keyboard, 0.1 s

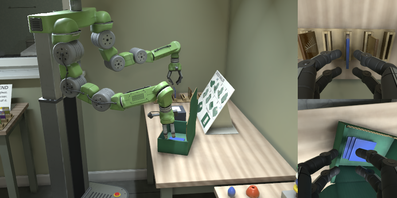R 90 706 1445, 14 95 27, -1 -27 96, 30, tips 18 -23 147, 18 23 147, -18 23 147, -18 -23 147. L 174 680 2212, 0 100 0, -100 0 -6, 20, tips 18 18 147, 18 -18 146, -18 -18 146, -18 18 146. Base. Camera 1599, -1 34 94, 100 2 0

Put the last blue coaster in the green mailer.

L> f17 w2
